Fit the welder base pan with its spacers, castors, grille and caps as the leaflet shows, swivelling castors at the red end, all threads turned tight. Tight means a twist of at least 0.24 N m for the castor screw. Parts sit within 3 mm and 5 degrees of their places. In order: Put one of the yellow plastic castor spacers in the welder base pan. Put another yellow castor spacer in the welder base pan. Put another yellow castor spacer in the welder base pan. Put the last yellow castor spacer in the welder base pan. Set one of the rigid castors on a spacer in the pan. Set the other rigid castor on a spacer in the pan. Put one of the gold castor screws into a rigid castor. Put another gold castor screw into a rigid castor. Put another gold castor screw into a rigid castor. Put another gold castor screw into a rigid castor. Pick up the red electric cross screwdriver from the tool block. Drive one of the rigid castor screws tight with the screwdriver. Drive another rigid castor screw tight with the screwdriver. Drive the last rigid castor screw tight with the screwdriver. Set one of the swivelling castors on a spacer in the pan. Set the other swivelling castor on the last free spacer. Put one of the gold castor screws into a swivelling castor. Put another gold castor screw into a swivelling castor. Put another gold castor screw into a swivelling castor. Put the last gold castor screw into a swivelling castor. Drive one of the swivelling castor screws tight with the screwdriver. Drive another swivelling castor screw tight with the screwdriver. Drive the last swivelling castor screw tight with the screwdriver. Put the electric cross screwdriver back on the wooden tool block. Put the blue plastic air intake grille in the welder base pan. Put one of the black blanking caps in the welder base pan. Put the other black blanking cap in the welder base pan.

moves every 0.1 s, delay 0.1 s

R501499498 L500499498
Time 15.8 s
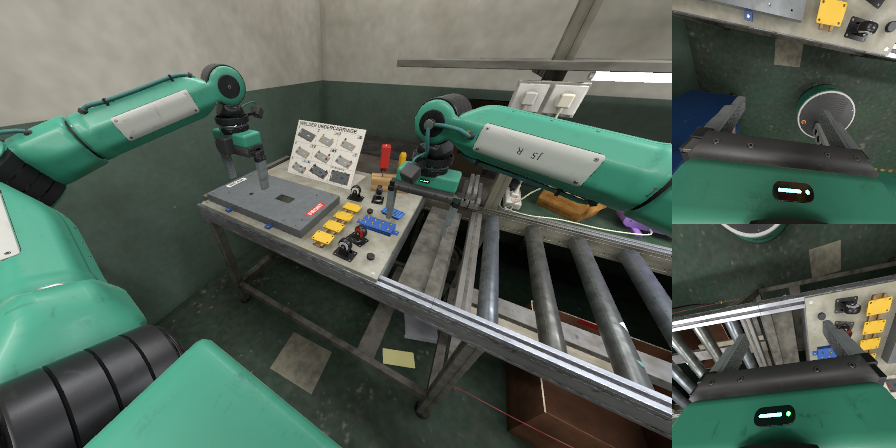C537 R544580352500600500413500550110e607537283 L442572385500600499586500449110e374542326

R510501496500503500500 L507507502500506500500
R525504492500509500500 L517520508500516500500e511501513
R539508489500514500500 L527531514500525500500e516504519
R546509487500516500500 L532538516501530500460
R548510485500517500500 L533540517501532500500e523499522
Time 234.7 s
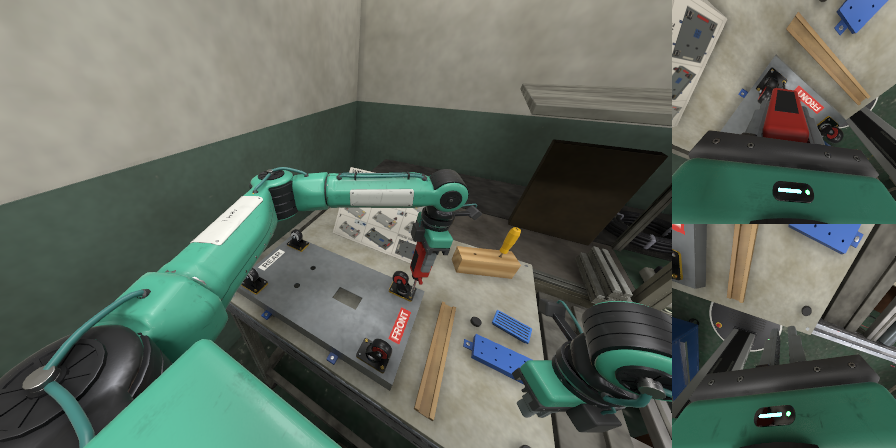C536 R580621280500600500600500501013e653561226 L557615356499600500498500400042e465568366

hold
L499511501
hold
hold
L499510502
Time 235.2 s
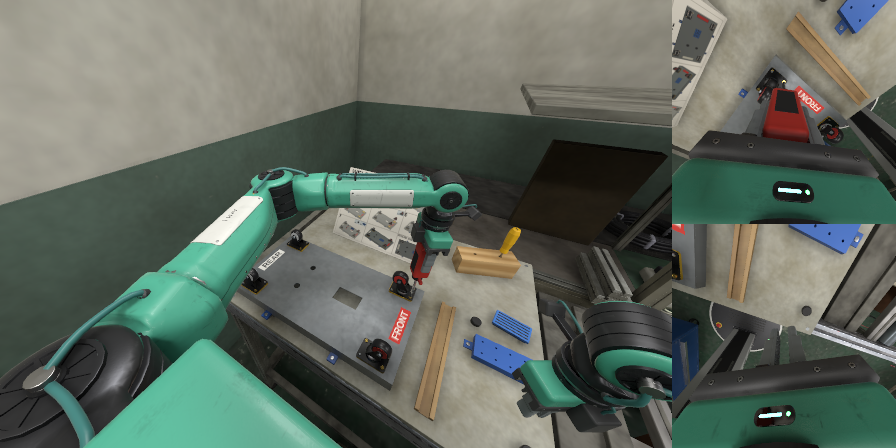C536 R580621280500600500600500501013e654561226 L557615356499600500498500400042e465568366

hold
hold
L499509502500500500500
hold
L499510502
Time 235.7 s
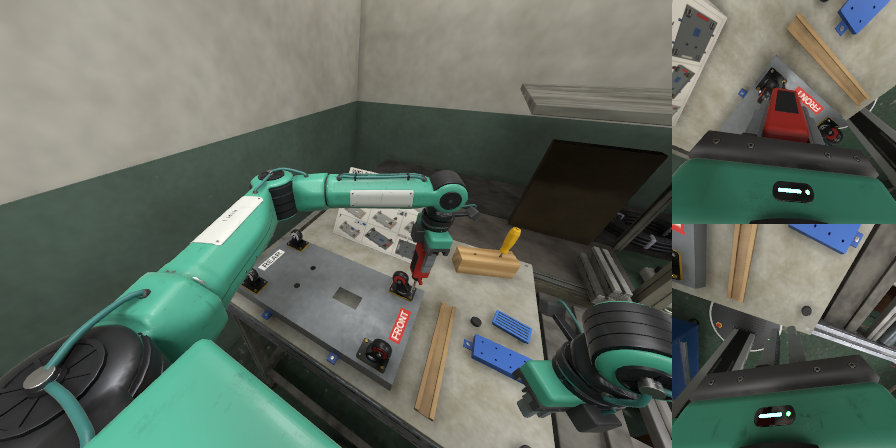C536 R580621280500600500600500501013e653561226 L557616356499600500499500400042e465569366

hold
L499511502
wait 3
L499505501500500500500
L499498501500498500500
L499485502500498500500
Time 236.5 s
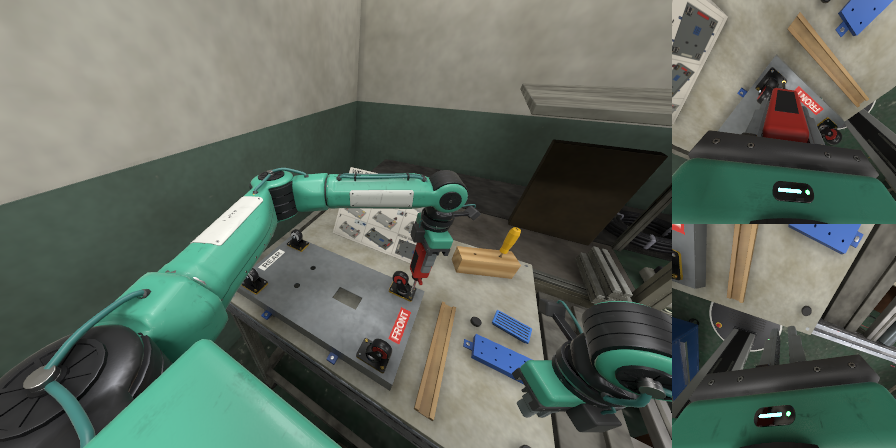C536 R580621280500600500600500501013e653561226 L557616356499600500501500400042e464569366

L499468501
L499453500
L497450501500499500500
L487459505500494500500e497475499
Re501498494 L475472508500488500500e483481501
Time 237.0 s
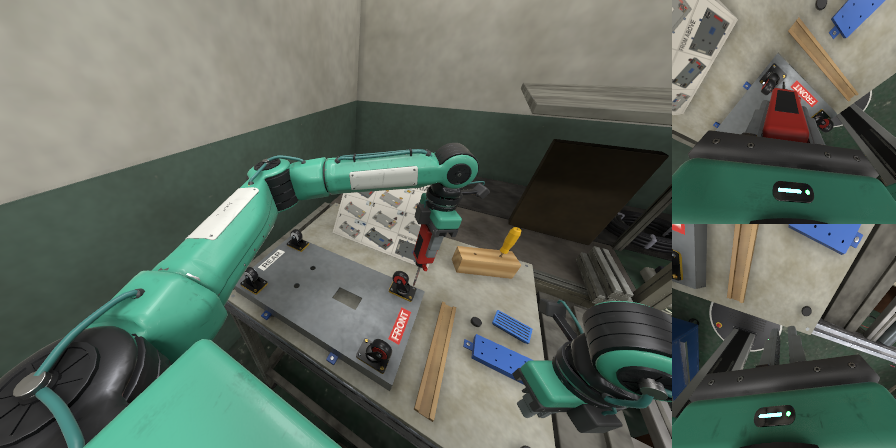C536 R580621280500600500600500501013e653561226 L556599356499600500503501400042e465561366

L462486511500485500500
L454494513499485500500
L450501514499485500500
L452502514500486500500
L458502513500488500500
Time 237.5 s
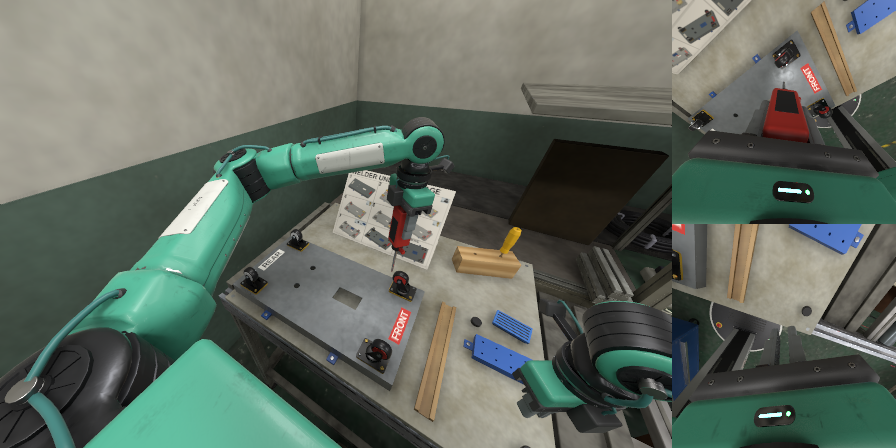C536 R580621280500600500600500501013e653560226 L537591360499600500528500404042e446558367

L465501511500490500500e471499497
L480501507499494500500e485497498
L493501503e496495499
Le503497500
hold
